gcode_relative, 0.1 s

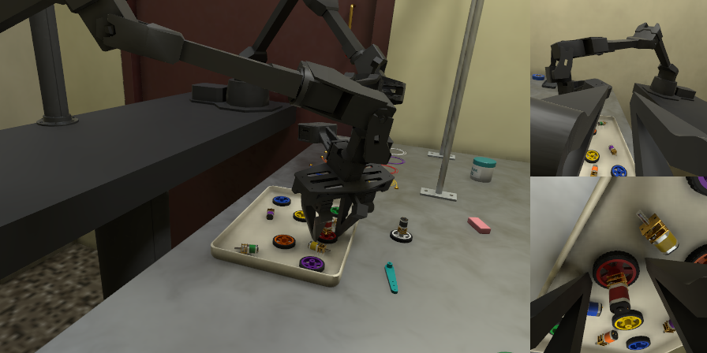R 488 -107 19, -25 16 -96, -60 -80 2, 43. L 453 112 208, -16 -98 14, -99 15 -2, 19. Camera 607 -623 296, -37 86 -35, 91 41 4

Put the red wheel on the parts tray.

T1 G91 G1 X0.0 Y0.0 Z0.0 A0.0 B0.0 C0.0 S47.8
